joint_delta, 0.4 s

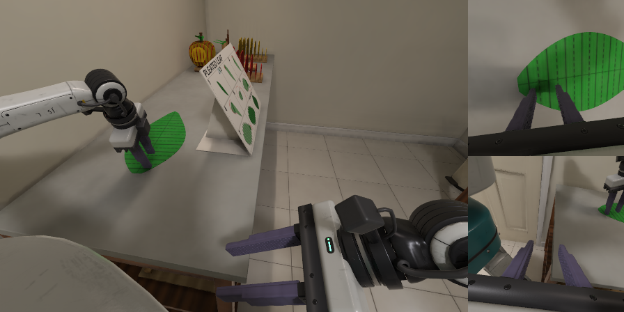R joints 85 26 -88 119 -66 42 -35, 251 133 93, -35 74 -57, 90 43 1, 53. L joints 98 97 -95 109 -104 81 -40, 394 559 22, 25 19 -95, 76 57 32, 41. Torso joints 234. Base. Head 36 38. Camera 140 50 416, 64 46 -61, 58 -81 0

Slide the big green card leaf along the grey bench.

R502500502501502501502500 L522496498493508522492501 T498 B500500500 E499500
